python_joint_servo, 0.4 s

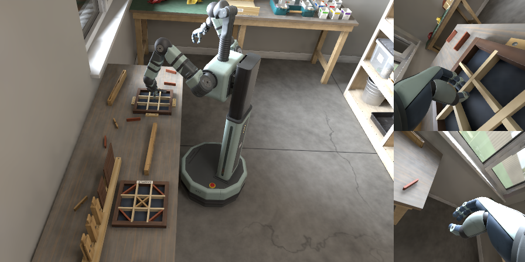R joints 151 -9 -60 125 -56 -6 -21, 424 -368 206, 0 0 -100, 100 0 0, 16, tips 13 25 104, 20 53 105, 5 54 105, -8 34 55. L joints 130 1 -16 120 -46 5 -68, 440 150 24, 3 0 -100, -49 87 -2, 10, tips 12 -28 105, 20 -50 105, 5 -50 105, -9 -36 47. Torso joints 664. Base. Camera -519 1458 1277, 31 -65 -69, -87 -49 7
right.servo_j([2.639, -0.159, -1.056, 2.177, -0.981, -0.108, -0.371])
right.gripper.move(0.016)
right.move_thumb(0.013, 0.025, 0.104)
right.move_index(0.020, 0.053, 0.105)
right.move_middle(0.005, 0.054, 0.105)
right.move_ring(-0.008, 0.034, 0.055)
left.servo_j([2.273, 0.014, -0.274, 2.090, -0.807, 0.087, -1.179])
left.gripper.move(0.010)
left.move_thumb(0.012, -0.028, 0.105)
left.move_index(0.020, -0.050, 0.105)
left.move_middle(0.005, -0.050, 0.105)
left.move_ring(-0.009, -0.036, 0.047)
torso.move(0.664)
base.move(0.000, 0.000, 0.000)

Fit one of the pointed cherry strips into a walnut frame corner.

right.move_middle(0.005, 0.053, 0.105)
right.move_ring(-0.009, 0.033, 0.055)
left.servo_j([2.287, 0.011, -0.275, 2.097, -0.807, 0.080, -1.174])
left.gripper.move(0.015)
left.move_thumb(0.013, -0.025, 0.105)
left.move_index(0.020, -0.053, 0.105)
left.move_middle(0.005, -0.053, 0.105)
left.move_ring(-0.009, -0.035, 0.051)
